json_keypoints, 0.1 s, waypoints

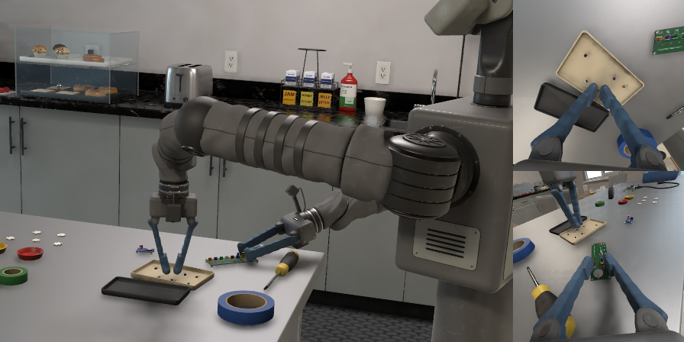R 595 -123 25, 47 82 -33, 87 -50 0, 24. L 640 93 32, 0 0 -100, -75 -67 0, 6. Camera -397 1285 615, 56 -80 -22, -81 -58 5
{"right": {"points": [538.3, -221.2, 65.0, 576.2, -112.2, 25.3, 614.2, -134.2, 25.4]}, "left": {"points": [640.7, 93.8, 152.0, 630.8, 84.7, 32.1, 650.2, 102.0, 32.0]}}

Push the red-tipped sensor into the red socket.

{"right": {"points": [538.4, -220.7, 65.7, 576.2, -112.1, 24.9, 614.2, -134.2, 24.9]}, "left": {"points": [640.1, 94.7, 145.7, 629.4, 84.9, 25.8, 650.3, 103.5, 25.7]}}
